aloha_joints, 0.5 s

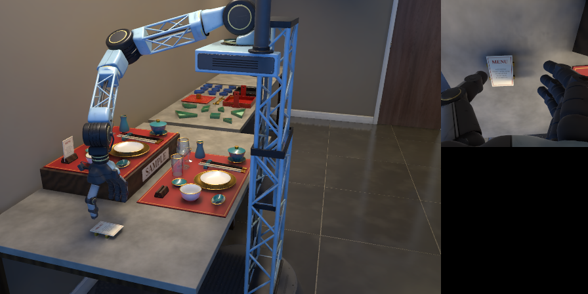R joints -7 103 58 94 74 -61 26, 442 468 93, -1 -3 -100, -13 -99 3, 109, tips 0 -67 176, 30 64 178, 0 64 178, -30 64 178. Torso joints 905. Base. Camera -301 1575 826, 25 -90 -37, -96 -27 2
[-0.117, 1.790, 1.007, 1.644, 1.290, -1.066, 0.456, 0.71, 0.000, -0.067, 0.176, 0.030, 0.064, 0.178, 0.000, 0.064, 0.178, -0.030, 0.064, 0.178, 0.905, 0.000, 0.000, 0.000]

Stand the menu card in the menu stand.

[-0.185, 1.805, 1.021, 1.520, 1.326, -1.041, 0.324, 0.72, 0.000, -0.067, 0.176, 0.030, 0.064, 0.178, 0.000, 0.064, 0.178, -0.030, 0.064, 0.178, 0.905, 0.000, 0.000, 0.000]
